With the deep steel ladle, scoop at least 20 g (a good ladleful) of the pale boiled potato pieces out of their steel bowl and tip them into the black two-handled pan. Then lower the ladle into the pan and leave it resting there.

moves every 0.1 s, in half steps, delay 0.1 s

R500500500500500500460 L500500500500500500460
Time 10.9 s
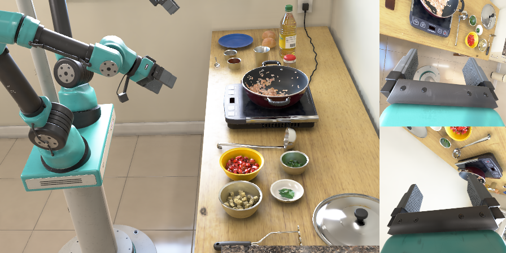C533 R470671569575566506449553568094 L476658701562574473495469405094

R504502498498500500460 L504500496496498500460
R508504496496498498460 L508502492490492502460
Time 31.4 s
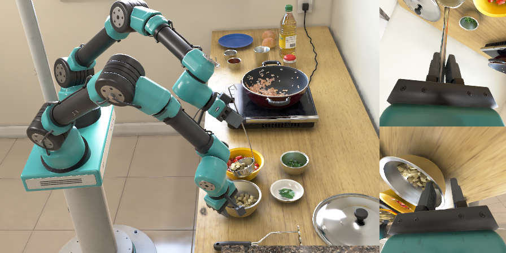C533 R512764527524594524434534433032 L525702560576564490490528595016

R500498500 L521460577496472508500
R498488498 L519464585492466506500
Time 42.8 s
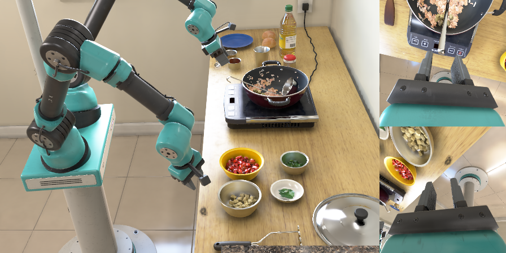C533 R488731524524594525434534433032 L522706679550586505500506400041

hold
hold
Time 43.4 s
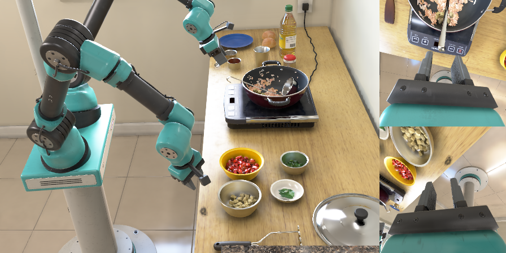C533 R488731524524594525434534433032 L520705679550587505500506400041

hold
hold
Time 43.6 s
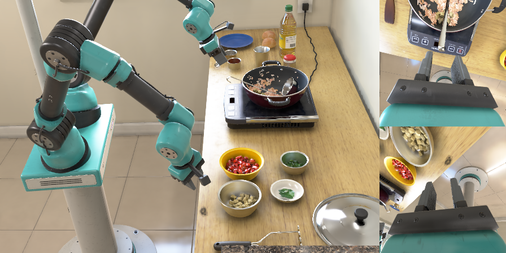C533 R488731524524594525434534433032 L520705679550587505500506400041

hold
hold
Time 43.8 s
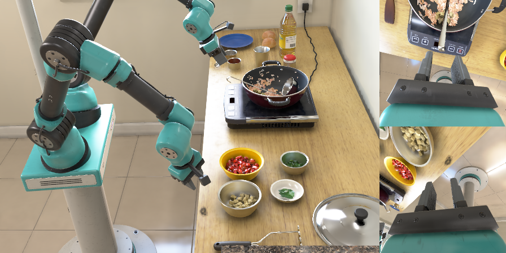C533 R488731524524594525434534433032 L520705679550587505500506400041

hold
hold
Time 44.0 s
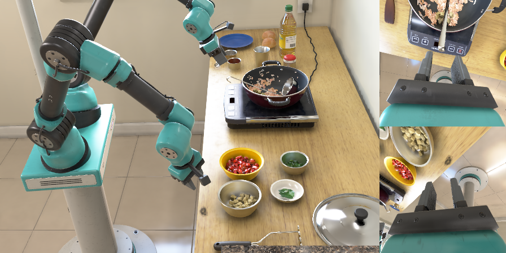C533 R488731524524594525434534433032 L520705679550587505500506400041

hold
hold
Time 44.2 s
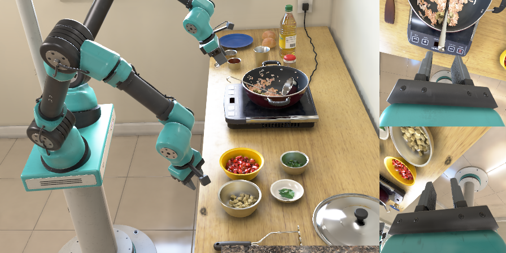C533 R488731524524594525434534433032 L520705679550587505500506400041

hold
hold
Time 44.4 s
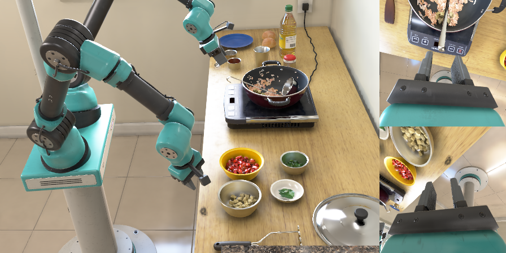C533 R488731524524594525434534433032 L520705679550587505500506400041

done
